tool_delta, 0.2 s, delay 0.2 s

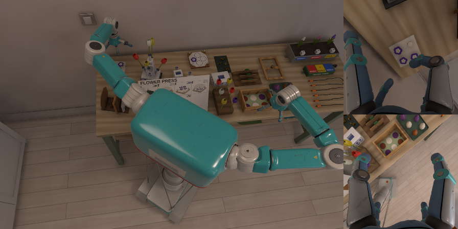R 567 1035 579, 18 94 28, 26 23 -94, 126, tips 0 -80 119, 80 0 119, 0 80 119, -80 0 119. L -308 1209 1070, 0 100 -1, 29 -1 -96, 48, tips 0 31 111, 96 0 109, 0 -31 112, -93 0 111. Base. Camera 1390, 4 89 45, 100 -4 0

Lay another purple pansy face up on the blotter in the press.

R500500500t500500501i500500500m500501500r500500501 L437516601500500506501t500500500i499500500m500501500r497500497 B500500501
